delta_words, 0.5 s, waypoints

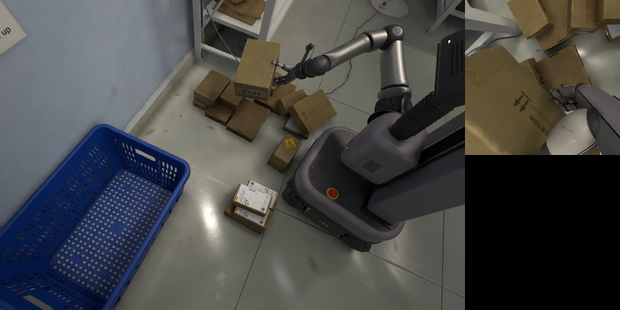R 242 731 774, -93 16 34, 20 97 10, 81, tips 11 -15 101, 18 94 101, 3 94 103, -10 94 99. Base. Camera 1104, 9 89 45, 100 -10 0

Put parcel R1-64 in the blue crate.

R up 2 tipleft 1 close 1t501520503i499479505m501485502r500492503 B437536578
